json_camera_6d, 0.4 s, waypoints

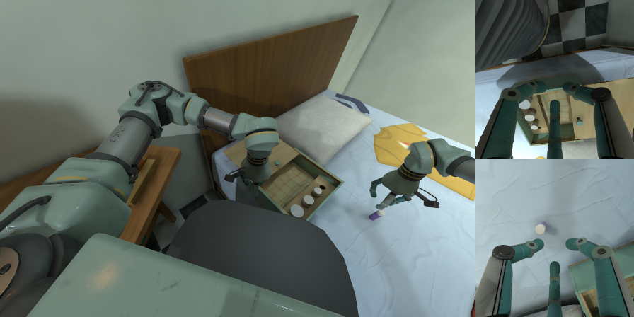R 552 163 608, 3 74 67, -97 -15 21, 42, tips 0 -29 146, 25 14 147, -25 14 146. L 55 96 557, 0 64 77, -85 -40 33, 30, tips 0 23 147, 20 -12 147, -20 -11 147. Base. Camera 1208, 0 -64 -77
{"right": {"position": [0.552, 0.163, 0.608], "rotation": [-0.258, 0.653, -0.713, -0.966, -0.149, 0.213], "gripper": 0.042, "thumb": [0.000, -0.029, 0.146], "index": [0.025, 0.014, 0.147], "middle": [-0.025, 0.014, 0.146]}, "left": {"position": [0.055, 0.096, 0.557], "rotation": [-0.520, 0.659, -0.543, -0.854, -0.399, 0.334], "gripper": 0.030, "thumb": [0.000, 0.023, 0.147], "index": [0.020, -0.012, 0.147], "middle": [-0.020, -0.011, 0.147]}, "base": [0.000, 0.000, 0.000]}

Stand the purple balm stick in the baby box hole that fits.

{"right": {"position": [0.595, 0.197, 0.623], "rotation": [-0.284, 0.642, -0.713, -0.958, -0.162, 0.236], "gripper": 0.042, "thumb": [0.000, -0.028, 0.146], "index": [0.025, 0.014, 0.147], "middle": [-0.026, 0.014, 0.146]}, "left": {"position": [0.055, 0.096, 0.557], "rotation": [-0.520, 0.659, -0.544, -0.854, -0.399, 0.334], "gripper": 0.031, "thumb": [0.000, 0.024, 0.147], "index": [0.020, -0.012, 0.147], "middle": [-0.020, -0.011, 0.147]}, "base": [0.000, 0.000, 0.000]}
